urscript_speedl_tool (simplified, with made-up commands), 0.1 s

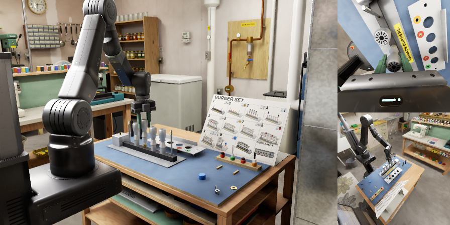R -128 369 1331, 0 100 0, 88 0 47, 35. Base. Camera 524, 0 22 97, 100 2 0

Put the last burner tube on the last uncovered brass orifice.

speedl(in_tool([-0.007, 0.001, 0.041, 0.00, 0.00, 0.00]), a=5)
rq_move(184)
set_base([0.000, 0.000, 0.00])
